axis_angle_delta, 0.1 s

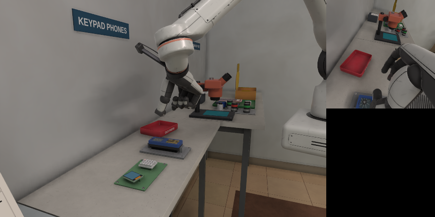R 520 303 893, 40 -3 -92, 8 -99 7, 31, tips 23 30 158, 23 102 158, 9 62 106, -14 57 94, -30 56 85. Base. Camera 54 887 1070, 63 -75 -21, -77 -64 -2

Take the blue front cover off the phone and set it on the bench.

position: 0.5 3.1 -2.0; rotation: 0.28 0.39 0.88 8.0; thumb: 0.0 0.0 -0.1; index: 0.0 0.0 0.0; middle: 0.0 0.0 0.0; ring: 0.0 0.0 0.0; little: -0.1 0.0 0.0
base: 0.0 0.0 0.0
